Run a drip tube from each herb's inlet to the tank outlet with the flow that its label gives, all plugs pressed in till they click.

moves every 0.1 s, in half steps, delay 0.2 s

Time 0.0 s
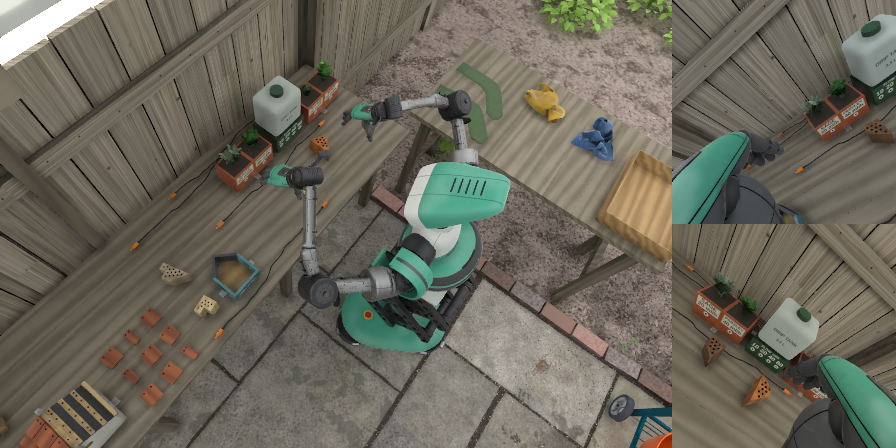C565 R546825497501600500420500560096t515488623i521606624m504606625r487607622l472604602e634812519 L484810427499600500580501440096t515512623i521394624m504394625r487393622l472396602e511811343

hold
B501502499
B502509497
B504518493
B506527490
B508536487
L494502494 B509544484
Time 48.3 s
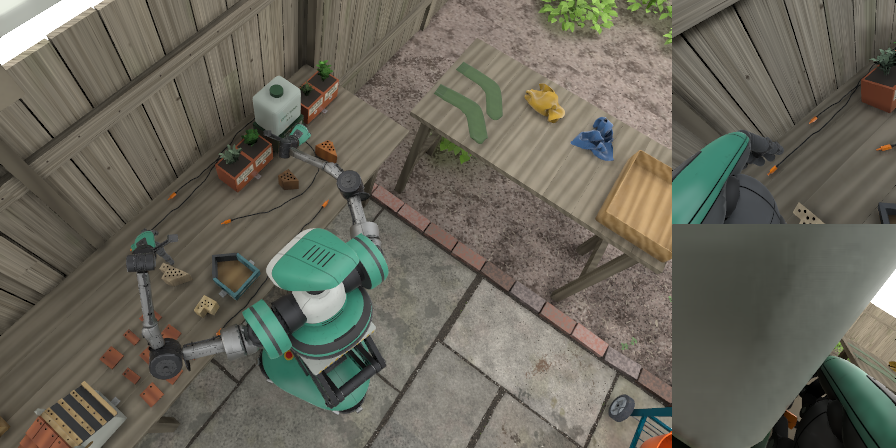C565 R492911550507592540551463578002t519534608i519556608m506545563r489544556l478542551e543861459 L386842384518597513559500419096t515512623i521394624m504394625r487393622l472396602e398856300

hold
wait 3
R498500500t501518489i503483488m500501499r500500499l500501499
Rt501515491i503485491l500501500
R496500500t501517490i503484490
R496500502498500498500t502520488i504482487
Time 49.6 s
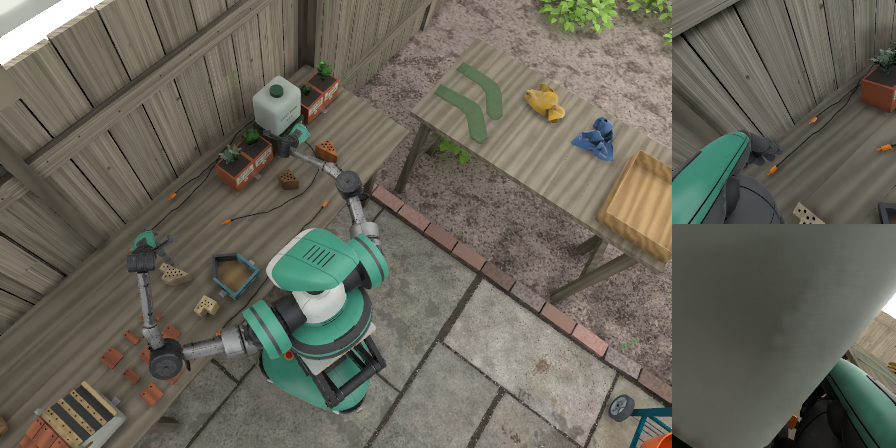C565 R492910551507592539551463578002t519534608i519556608m506545563r490544556l478542551e541861459 L386842384518597513559500419096t515512623i521394624m504394625r487393622l472396602e398856300

R496502502
hold
hold
R494502502
R492500503
R490500505
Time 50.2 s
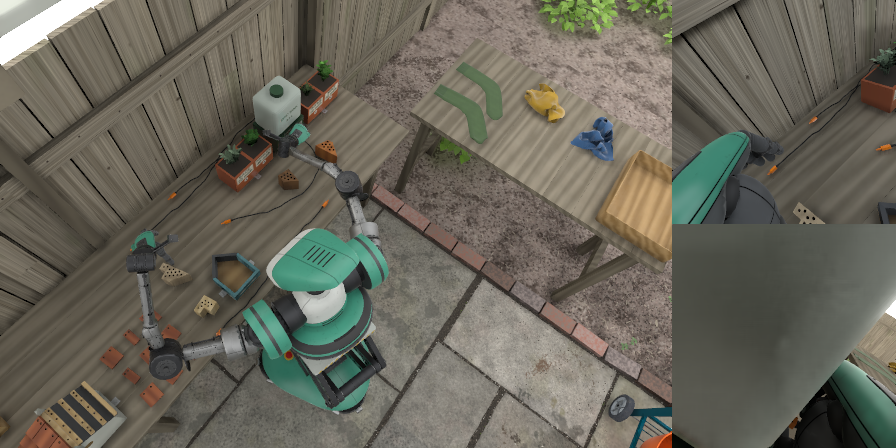C565 R492910551507592539551463578001t519534608i518556608m506545563r490544556l478542550e541862459 L386842384518597513559500419096t515512623i521394624m504394625r487393622l472396602e398856300

R490502505
R492502503
R494502500
R494502502500500500500
hold
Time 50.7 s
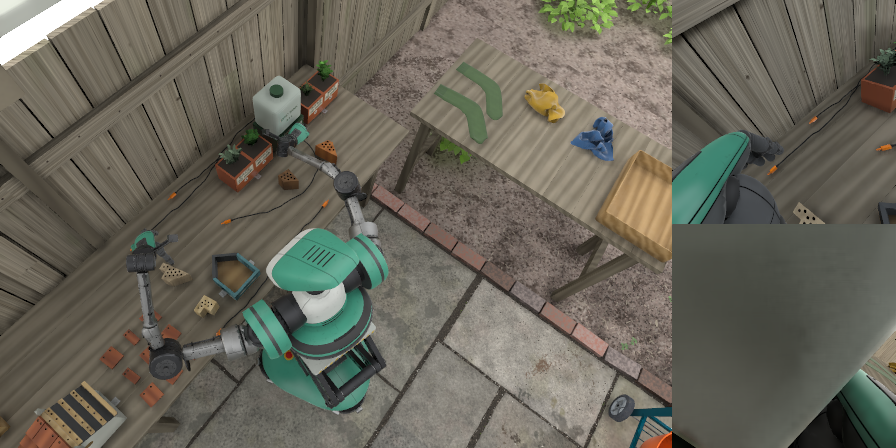C565 R491910551507592539551463578001t518535608i518557608m506545563r490544556l478542550e540862459 L386842384518597513559500419096t515512623i521394624m504394625r487393622l472396602e398856300

hold
R498502500t502523484i505478484
R500502498t501509496i502491496
Rt500499500i500501500
R500502496
R506502494500502502500t500498500i499502499
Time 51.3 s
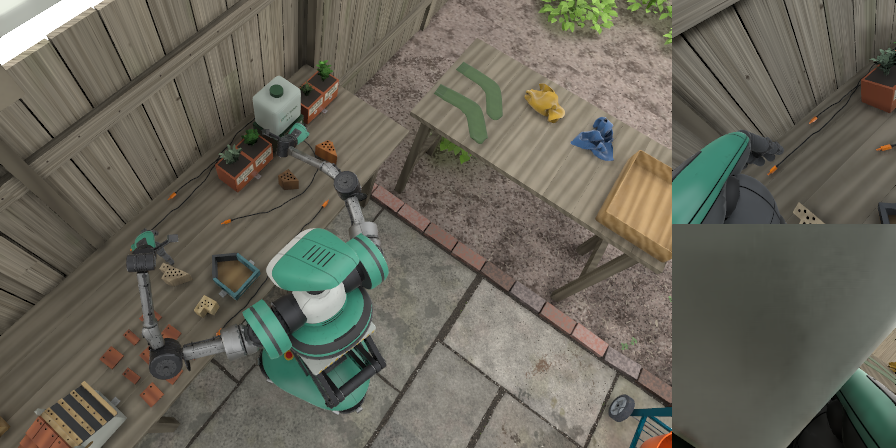C565 R491910551507592539551463578001t518534608i519556608m506545563r490544556l478541550e540862459 L386842384518597513559500419096t515512623i521394624m504394625r487393622l472396602e398856300

R513504491502504502500t500497500i500502500
R523506486504506504500t500495500i499505500m500500502r500499501l500499501
R527506484505508508500t499497499i499505499m500499506r500500503l500499503
R521504486504508506500t499499499i499504499r500499504l501498506
R511504491502506504500i500501500m500500506r500498507
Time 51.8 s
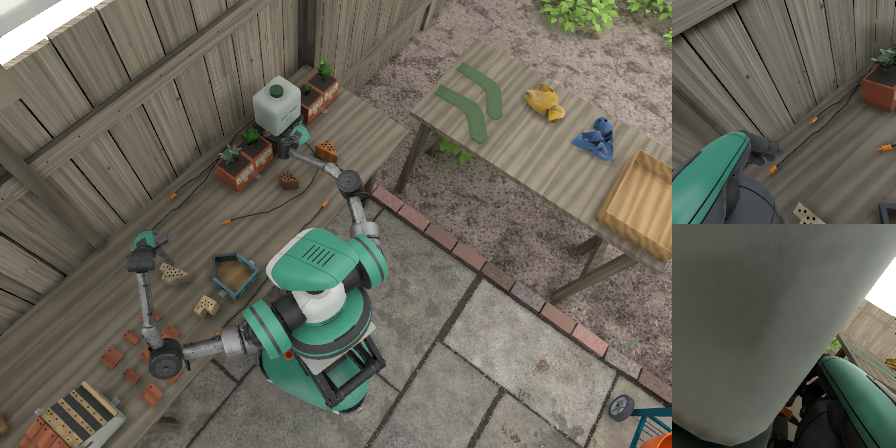C565 R494911549506591541554462575008t518530608i518561608m506545564r490543557l478541551e546861460 L386842384518597513559500419096t515512623i521394624m504394625r487393622l472396602e398856300

R506502496m500500506l501499503
Rr500500503l500500502
Ri500499500m500500502r500500502l500500502
Rt500501500m500500502r500500502
Rt500503500i500497500r500499502l501500502
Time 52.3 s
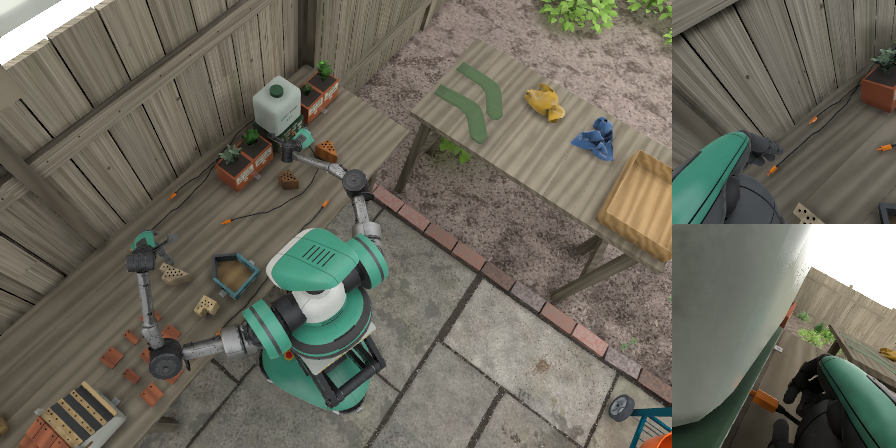C565 R496912547505591542558463573008t517530607i518564608m506544573r490541564l478539557e548861460 L386842384518597513559500419096t515512623i521394624m504394625r487393622l472396602e398856300

Rt500505500i501495500
Ri501495500
Ri501495500
Rt500502500i500495500
Ri500495500
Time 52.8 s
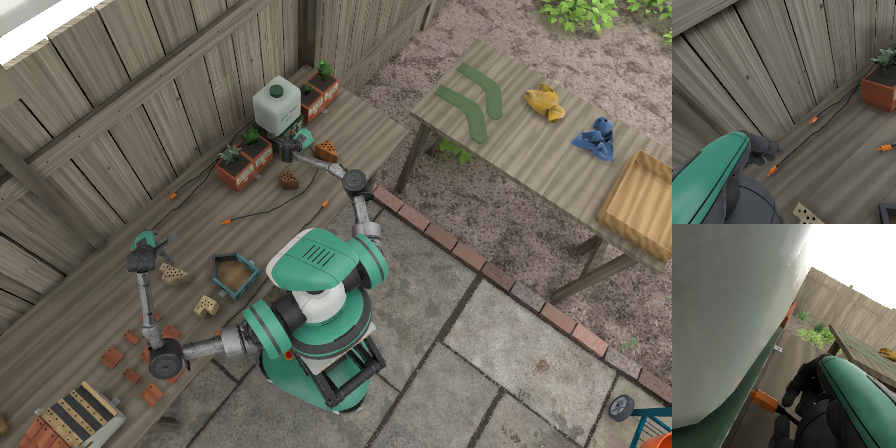C565 R496912547505591542558463573001t518535607i519558608m506544574r490541566l479539559e548861460 L386842384518597513559500419096t515512623i521394624m504394625r487393622l472396602e398856300

Rt500502500i500495500
Rt500503499i500499499
Rt500499499i500499499
Rt501505497i502494496m500500499r500500499l500500499
Rt501510494i502488493m500500497r500500497l500500498
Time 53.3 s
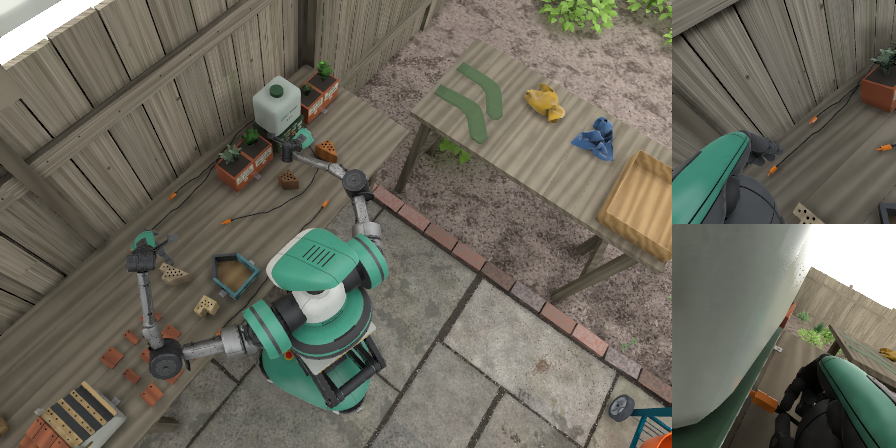C565 R496912547505591542558463573000t517536607i519555609m506544574r490541566l479539559e548861460 L386842384518597513559500419096t515512623i521394624m504394625r487393622l472396602e398856300

Rt502514492i503485491l501500497
Rm500500497r500500497
Rm500500497r500500497l501501498
Rt502511494i502489493m500500497l500500498
Rt501507497i501492496m500500497r500500497l500500498
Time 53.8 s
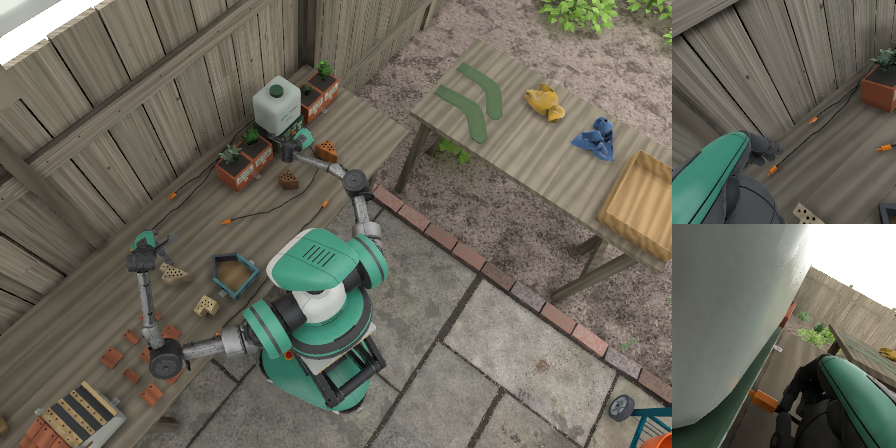C565 R496912547505591542558463573000t517537605i519552607m506544570r490540562l479539556e548861460 L386842384518597513559500419096t515512623i521394624m504394625r487393622l472396602e398856300

Rt501505498i501494497m500500497l500500498
Rm500500497r500501497l500501498
R496498504t501506497m500500497l500501498
R490496507m500500497r500501497l500501498
R480496505t501507497i501493496r500501498
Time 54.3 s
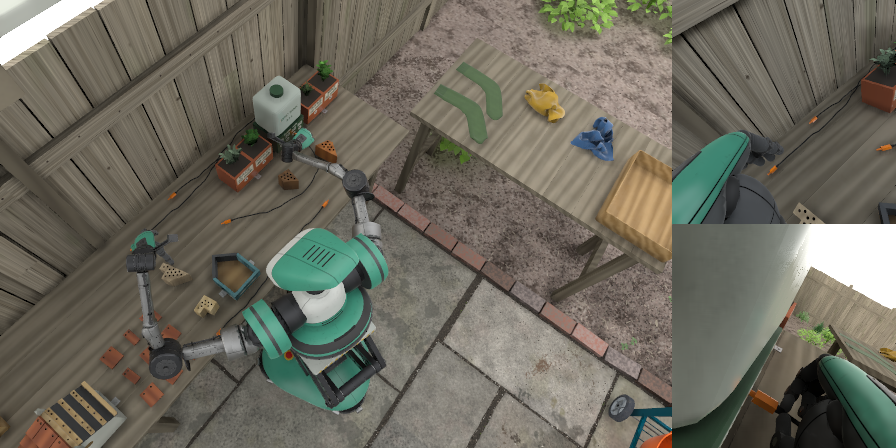C565 R496912547506591542558463573000t517536606i519553608m507544566r490541558l478540553e548861460 L386842384518597513559500419096t515512623i521394624m504394625r487393622l472396602e398856300

R468498504t502509496i502491495m500501498l500501499
R462502505t503510495i502490494r500501499
R460504505t504512494i503488492r500501499
Rt504513493i503486491
R468502502t504513493i504484489
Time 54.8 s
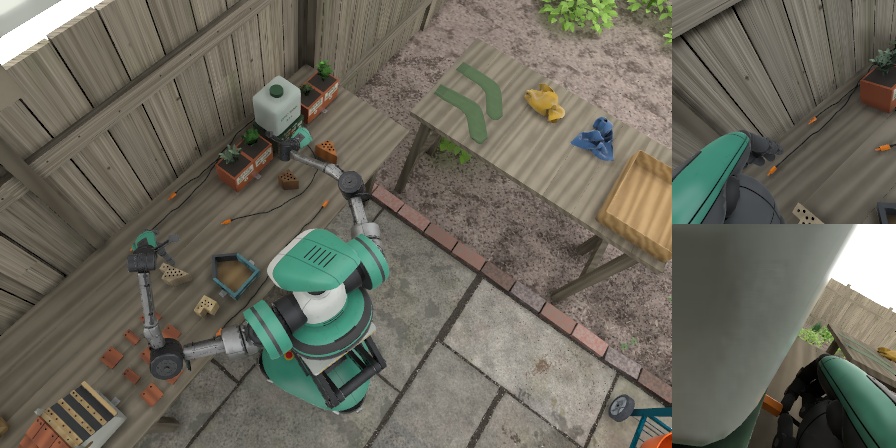C565 R494912548506590542559462571000t515538605i518555609m507545563r490542556l478541551e542862459 L387841384518597513559500419096t515512623i521394624m504394625r487393622l472396602e398856300

hold
hold
R483504493t504511494i504483489
R491504487t503505497i502490492m500500502r500499502l500500501
R493504486t501494500i500503496m500499507r500498506l500499503
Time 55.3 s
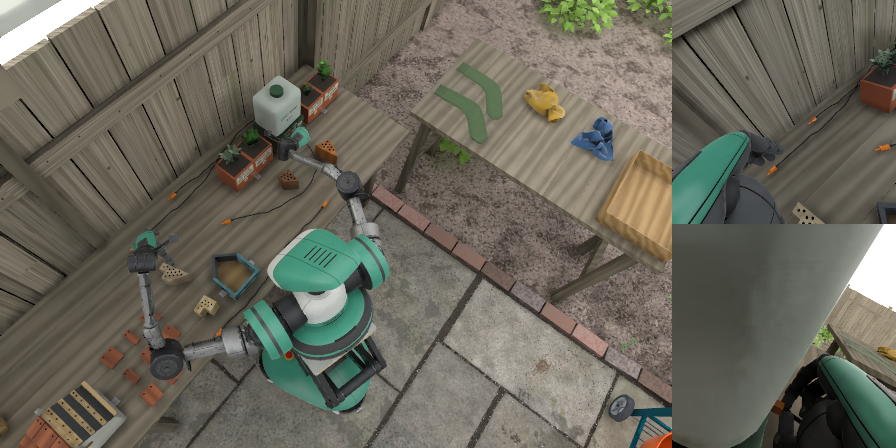C565 R493911548505590543559462572000t516540605i518556610m507545563r490543556l478542551e542862459 L387842384518597513559500419096t515512623i521394624m504394625r487393622l472396602e398856300

R493500484t501487501i499512498m500500508l501497506
R496480476498492500500t500483504i499512499l501498507
R504456468498488502500i499509498m500500505r500500502
R509434453496484502500t500495500i500504499r500500502
R506426439494480502500t500499499i500501500r500500502
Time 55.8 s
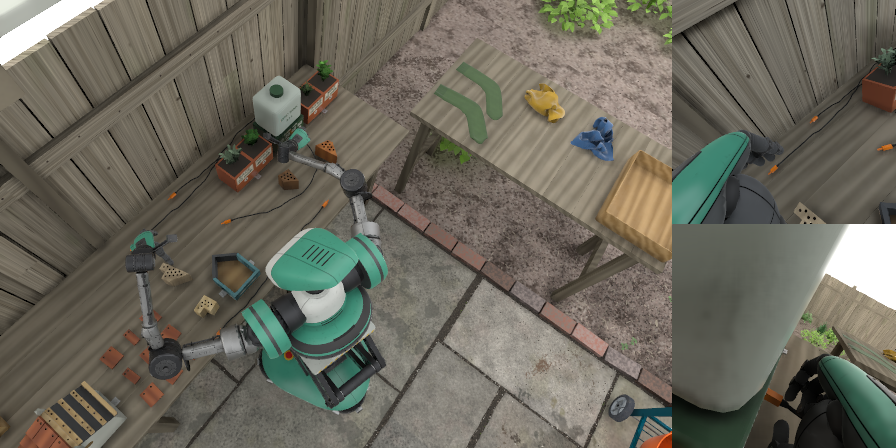C565 R492908544503591542555464575017t517525607i517570608m507544572r490541562l479539558e549859460 L385842384519597513559500419096t515512623i521394624m504394625r487393622l472396602e398856300

R493428426492476505500i500498501r500500502l500500501
R478440419490474505500r500500502
R464456414490474503500
R452470413490476503500r500500502
R444484414490476503500
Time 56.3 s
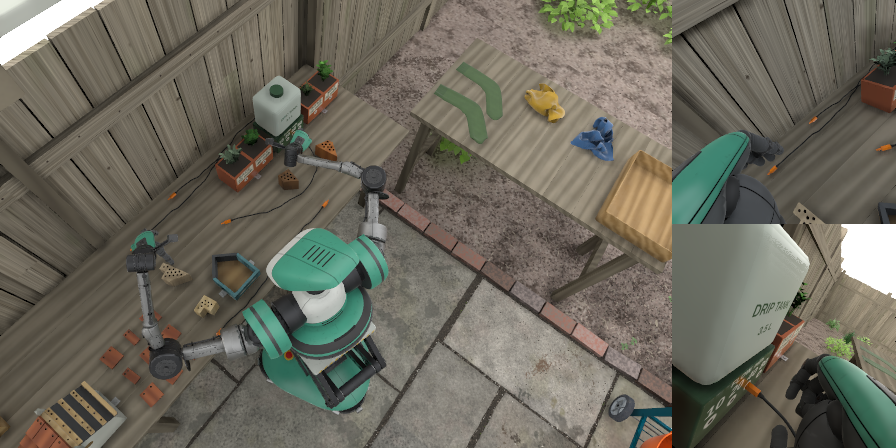C565 R488892524491593535539471587017t517524606i517570608m507544574r490541565l478539560e564851459 L386842384518597513559500419096t515512623i521394624m504394625r487393622l472396602e398856300

R440492414492478503500
R438496416492478501500
R436498416492478501500
R436500416492478501500e466490498
R436500418490480503500e462488497
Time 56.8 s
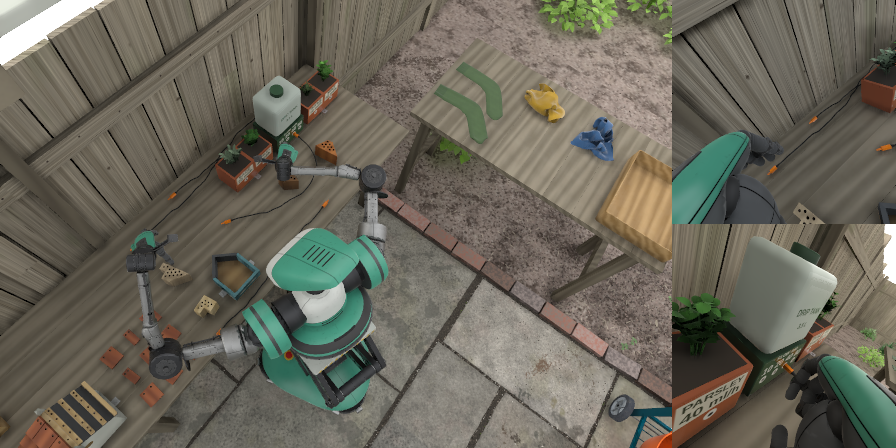C565 R471889502483595526521478595017t517524606i517569608m507544574r490541566l478539560e560849459 L386842384518597513559500419096t515512623i521394624m504394625r487393622l472396602e398856300

R436498418490480503500
R436500418492478501500
R436500418492478501500
R436502418492478501500
R438506418492478501500
